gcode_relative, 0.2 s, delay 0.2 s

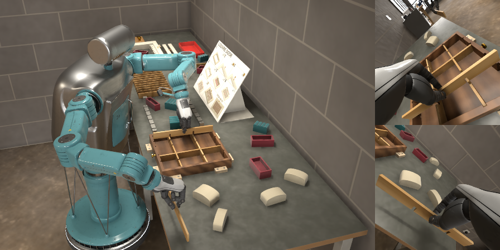R 571 -559 104, 7 4 -100, 90 43 8, 0, tips 16 39 124, 17 56 126, 7 45 63. L 477 -65 79, -3 2 -100, -60 80 3, 0, tips 15 -39 124, 17 -55 126, 6 -45 62. Base. Camera 841 -1464 978, -21 83 -52, 97 23 -2

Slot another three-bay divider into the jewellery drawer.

T2 G91 G1 X-0.3 Y0.0 Z-0.7 A-0.1 B0.4 C-2.4 S0.5
